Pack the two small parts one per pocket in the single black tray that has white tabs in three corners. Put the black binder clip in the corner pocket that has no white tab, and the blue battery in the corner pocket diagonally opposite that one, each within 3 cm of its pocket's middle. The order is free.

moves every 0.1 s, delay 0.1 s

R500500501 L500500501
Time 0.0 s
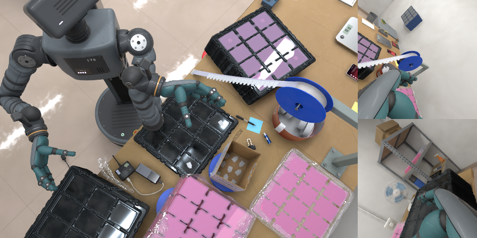C573 R409712271589503455455505411096t515488623i521606624m504606625r487607622l472604602e332747346 L518673307558507419420487441096t515512623i521394624m504394625r487393622l472396602e477732319

Lm500502500
Li498500500m500519499r500511501l500502501
Li496500500m500544485r500542494l502524507
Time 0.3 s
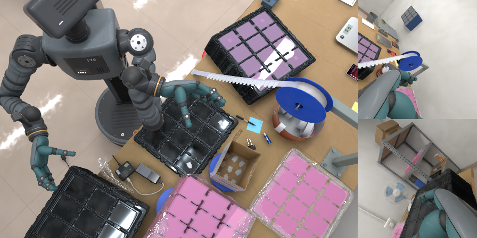C573 R409712271589503455455505411096t515488623i521606624m504606625r487607622l472604602e332747346 L518673307558507419420487441096t515512623i521394624m504399625r487395622l472396602e477732319

Li495500500m502556462r502564467l506554496
Lm502542456r503552448l507562468
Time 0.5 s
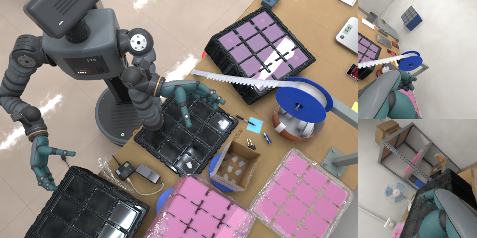C573 R409712271589503455455505411096t515488623i521606624m504606625r487607622l472604602e332747346 L518673307558507419420487441081t515512623i517394624m504438610r488436614l474422609e477732320

Li498500500m502519468r502525456l504539454
Ll502512462
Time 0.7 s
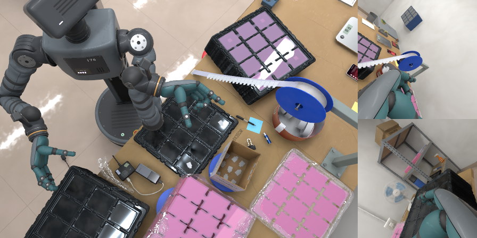C573 R409712271589503455455505411096t515488623i521606624m504606625r487607622l472604602e332747346 L518673307558507419420487441072t515512623i516396624m506455586r490460582l478458588e477732319

Lm500501494
Li500501500m500500495r500499495l501499494
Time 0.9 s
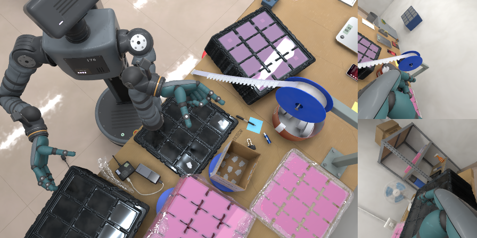C573 R409712271589503455455505411096t515488623i521606624m504606625r487607622l472604602e332747346 L518673307558507419420487441072t515512623i516395624m506457578r490461571l479461562e477732319

L505500498499499497500t500494501i499506501l500500498
L513502491498499493500t500489501i499511501
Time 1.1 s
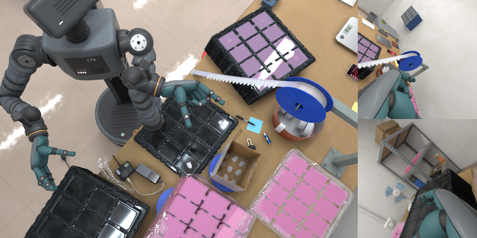C573 R409712271589503455455505411096t515488623i521606624m504606625r487607622l472604602e332747346 L519673306559506419420488441070t515511623i515397624m506456575r490460567l479461560e477733320

L521504484496498489500t500488501i500514501
R501499501 L525505480494497486500t500487500i500514500e527532532
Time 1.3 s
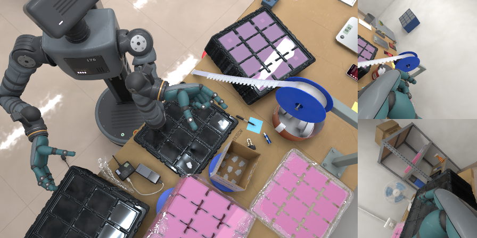C573 R409712271589503455455505411096t515488623i521606624m504606625r487607622l472604602e332747346 L523674302560499420420493440056t515502624i515406625m506456574r490460567l478461560e481739325

L527506479494498484500t500487500i500513500e530529537
L530506478494498483500t500487500i500512500e527524537
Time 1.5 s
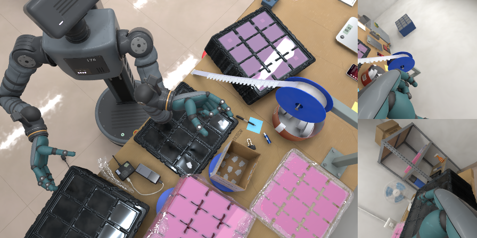C573 R410712271589503455455505411096t515488623i521606624m504606625r487607622l472604602e332747346 L529675297561488422421500439045t515495624i515415625m506456574r490460567l478461560e488746333

L532506477495499482500t500486500i500513500
L534507477496500482500t500488500i500512500
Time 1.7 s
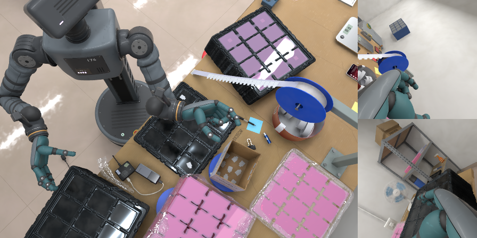C573 R410712271589503455455505411096t515488623i521606624m504606625r487607622l472604602e332747346 L535675293560480423422505438036t515489624i515420625m506456574r490460567l478461560e490748337

L536506477497501482500t500490500i500505500
L539505477498502482500t500492500i500505500
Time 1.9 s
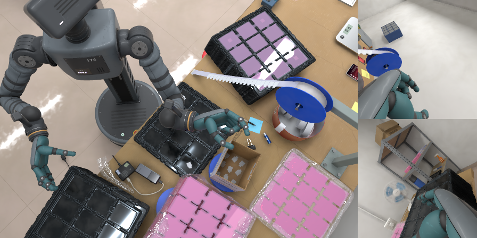C573 R410712271589503455455505411096t515488623i521606624m504606625r487607622l472604602e332747346 L544677286555467423424517438023t515480624i515428625m506457574r490460567l478461560e499751347

L542504477500504482500t500499499i500505499r500500499
L544502476502506482500t501489497i502517496m500500498r500500497l501500498
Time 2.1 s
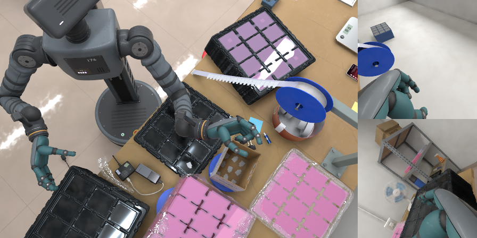C573 R410712271589503455455505411096t515488623i521606624m504606625r487607622l472604602e332747346 L553678281548460422425527440018t515477624i515430625m506457574r490460566l478461560e505749351

L544500476504508483500t500501500i500501500m500500501r500500499l501500500
L543498475505509485500t501490499i501507499m500500499r500500499l500500499e531470505
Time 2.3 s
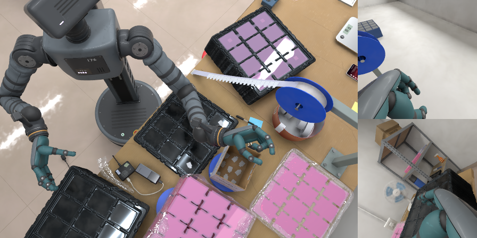C573 R410712271589504455455505411096t515488623i521606624m504606625r487607622l472604602e332747346 L563678275538456418426538445010t516472623i516439623m506457573r490460565l479461559e511745353

L540498476507510487500t499503502i498492502m500500501r500500501l500500501
L537499478510511489500i499496501r500500501
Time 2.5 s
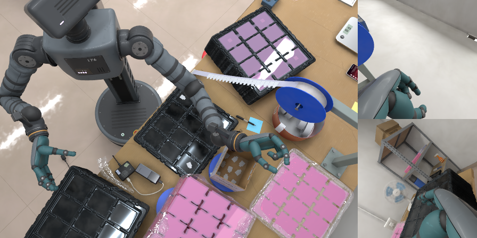C573 R410712271589504455455505411096t515488623i521606624m504606625r487607622l472604602e332747346 L571678269527457414426548453009t516471623i516437624m506457573r490460565l479461559e518737354

L532502481514510492500i499494501
L529506485516508495500
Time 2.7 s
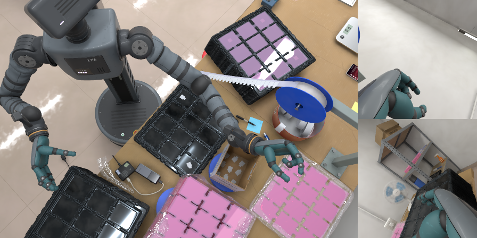C573 R410712271589504455455505411096t515488623i521606624m504606625r487607622l472604602e332747346 L577678265519462410426555461015t515474625i515433625m506457574r490460566l479461559e521733354

L525513489517506497500
L522518492518503498500
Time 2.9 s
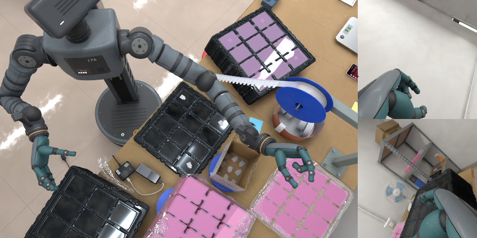C573 R410712271589504455455505411096t515488623i521606624m504606625r487607622l472604602e332747346 L584682261512476404426562475016t515475625i515431625m506457574r490460566l479461559e527722355

L519522493519500499500
L516525494519498501500
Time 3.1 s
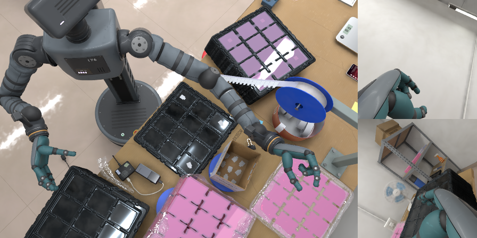C573 R410712271589504455455505411096t515488623i521606624m504606625r487607622l472604602e332747346 L588686259511486402426565483016t515475625i515431625m506457574r490460566l479461559e527720355

L513528495519497502500
L511530496518496502500
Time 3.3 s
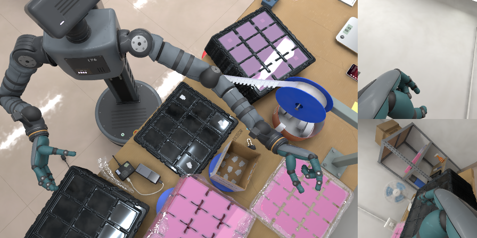C573 R410712271589504455455505411096t515488623i521606624m504606625r487607622l472604602e332747346 L592695257513504401425566493016t515475625i515431625m506457574r490460566l479461559e528716355

L510531498517495503500
L509534500517494505500
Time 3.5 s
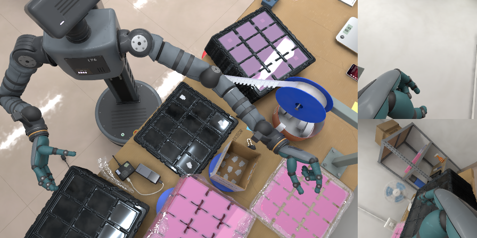C573 R410712271589504455455505411096t515488623i521606624m504606625r487607622l472604602e332747346 L595701257515514402425566497016t515475625i515431625m506457574r490460566l479461559e528716354

L508534503515495506500
L508533508512496507500
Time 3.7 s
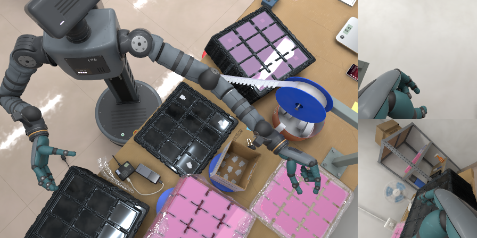C573 R410712271589504455455505411096t515488623i521606624m504606625r487607622l472604602e332747346 L597711257519529406421561503016t515475625i515431625m506457574r490460566l479461559e527720353

L509530513510495508500
L509535516510495510500
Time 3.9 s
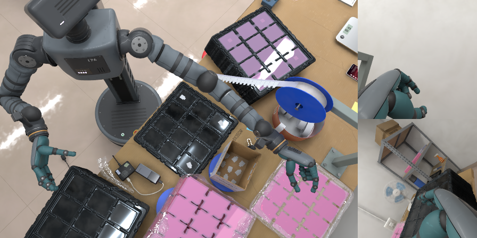C573 R410712271589504455455505411096t515488623i521606624m504606625r487607622l472604602e332747346 L600719260520538410417556505016t515475625i515431625m506457574r490460566l479461559e525724352

L510539520510494512500
L508539522510492513500
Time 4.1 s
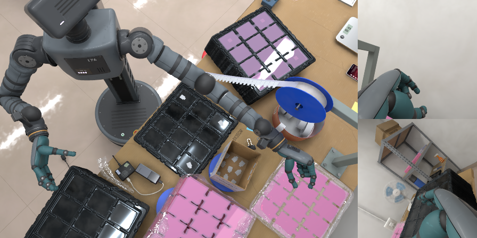C573 R410712271589504455455505411096t515488623i521606624m504606625r487607622l472604602e332747346 L602728264520546414413548506016t515475625i515431625m506457574r490460566l479461559e523727352

L504538522509490514500
L501534522509489513500
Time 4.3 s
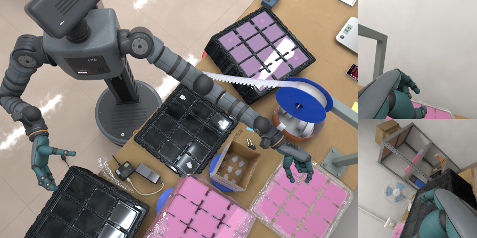C573 R410712271589504455455505411096t515488623i521606624m504606625r487607622l472604602e332747346 L604737269520554419408538502016t515475625i515431625m506457574r490460566l479461559e521731352

L499531522509488511500
L497526524508487510500
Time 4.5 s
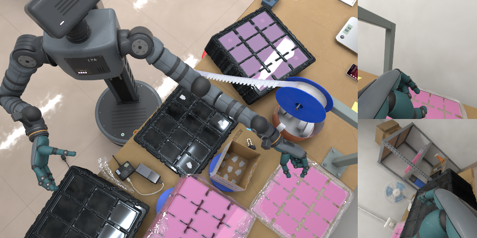C573 R410712271589504455455505411096t515488623i521606624m504606625r487607622l472604602e332747346 L604743272521560423405532498016t515475625i515431625m506457574r490460566l479461559e520733352

L495523525508486509500
L493519527508486508500
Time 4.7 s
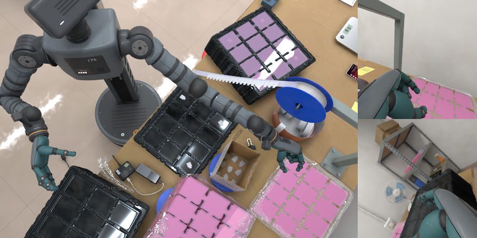C573 R410712271589504455455505411096t515488623i521606624m504606625r487607622l472604602e332747346 L603750280525568431403523488016t515475625i515431625m506457574r490460566l479461559e517738352

L491517528508485508500
L488516530508485508500e492512505
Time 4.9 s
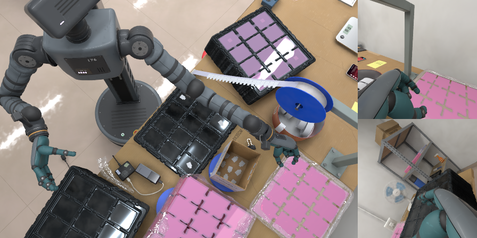C573 R410712271589504455455505411096t515488623i521606624m504606625r487607622l472604602e332747346 L602755286528573438404518478016t515475625i515431625m506457574r490460566l479461559e514741353

L486516532508486508500
L484516533508486508500
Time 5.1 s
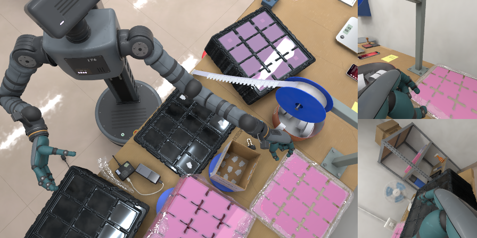C573 R410712271589504455455505411096t515488623i521606624m504606625r487607622l472604602e332747346 L599759294530578446406514468016t515475625i515431625m506457574r490460566l479461559e512744355

L483516533508486509500
L484516531508488509500
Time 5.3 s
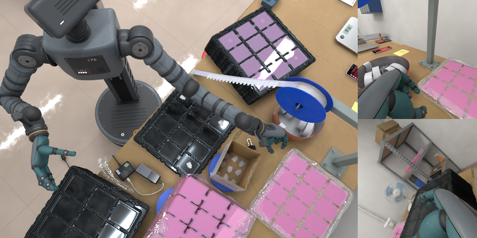C573 R410712271589504455455505411096t515488623i521606624m504606625r487607622l472604602e332747346 L597762300531582452409511461016t515475625i515431625m506457574r490460566l479461559e511746356

L487516528507489508500
L490514522506491507500
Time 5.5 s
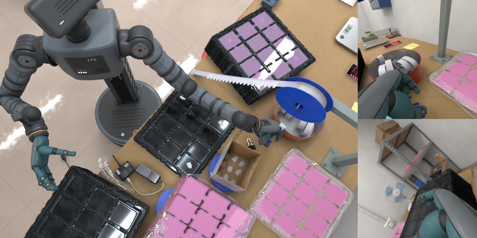C573 R410712271589504455455505411096t515488623i521606624m504606625r487607622l472604602e332747346 L593767308529587461413507451016t515475625i515431625m506457574r490460566l479461559e509749357

L494510517505493505500
L497506510503496503500
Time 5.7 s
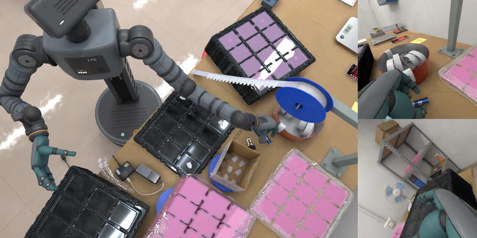C573 R410712271589504455455505411096t515488623i521606624m504606625r487607622l472604602e333747346 L592769312527590466416505446016t515475625i515431625m506457574r490460566l479461559e508749358

hold
hold
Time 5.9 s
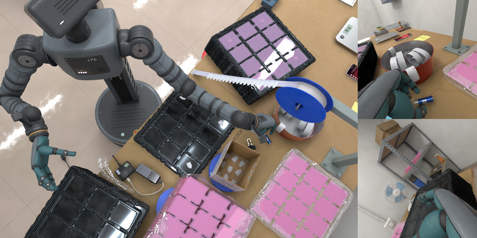C573 R410712271589504455455505411096t515488623i521606624m504606625r487607622l472604602e333747346 L592770313527591467417505445016t515475625i515431625m506457574r490460566l479461559e508749357

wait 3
L499498501
hold
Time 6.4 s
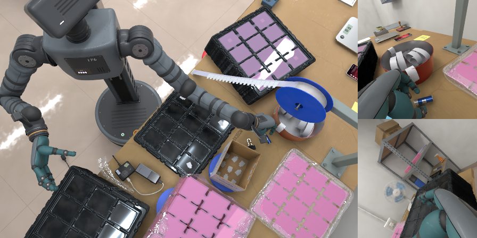C573 R410712271589504455455505411096t515488623i521606624m504606625r487607622l472604602e333747346 L592770313527591467416505445016t515475625i515431625m506457574r490460566l479461559e509749357

hold
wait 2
L500502501
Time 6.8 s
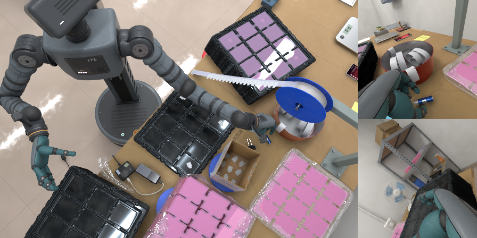C573 R410712271589504455455505411096t515488623i521606624m504606625r487607622l472604602e332747346 L592770313527591467416505445016t515475625i515431625m506457574r490460566l479461559e509749357

L500504501
L501504500501500499500
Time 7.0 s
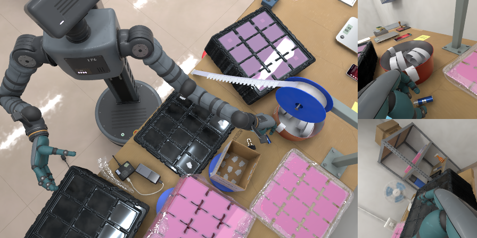C573 R410712271589504455455505411096t515488623i521606624m504606625r487607622l472604602e332747346 L592771313527591467416505445016t515475625i515431625m506457574r490460566l479461559e508749358

L501504500
L501504500
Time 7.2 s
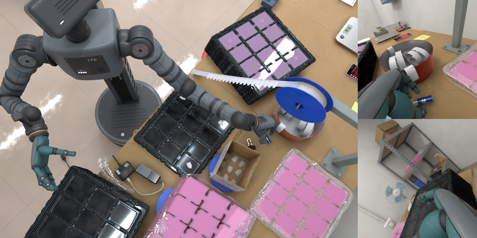C573 R410712271589504455455505411096t515488623i521606624m504606625r487607622l472604602e332747346 L592772313527591468416506445016t515475625i515431625m506457574r490460566l479461559e508749357

L501505501
L500505501
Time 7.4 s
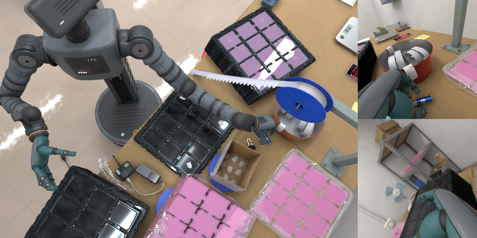C573 R410712271589504455455505411096t515488623i521606624m504606625r487607622l472604602e332747346 L593773313527591468416506445016t515475625i515431625m506457574r490460566l479461559e508749357

L500504500
L500504500
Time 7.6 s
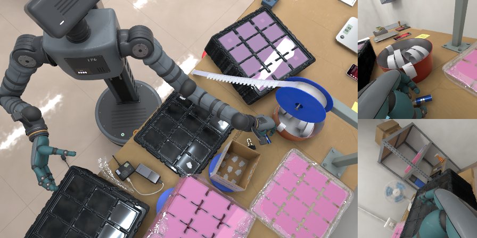C573 R410712271589504455455505411096t515488623i521606624m504606625r487607622l472604602e332747346 L593774313527591468416506445016t515475625i515431625m506457574r490460566l479461559e508749357

L500504500
L500505500
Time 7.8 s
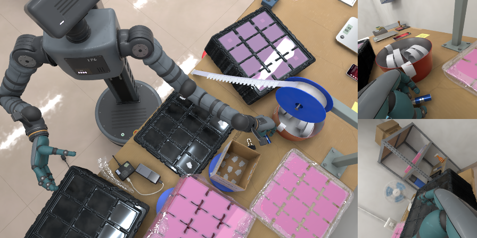C573 R410712271589504455455505411096t515488623i521606624m504606625r487607622l472604602e332747346 L593776313527591468416506445016t515475625i515431625m506457574r490460566l479461559e508749357

L500504500
L499499501
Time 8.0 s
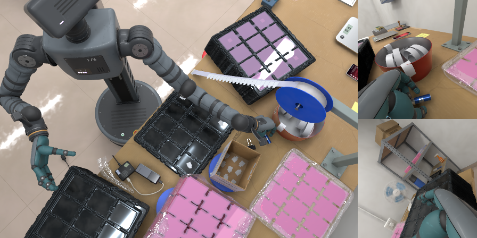C573 R410712271589503455455505411096t515488623i521606624m504606625r487607622l472604602e333747346 L593776313528590468416506445016t515475625i515431625m506457574r490460566l479461559e508749357

hold
hold
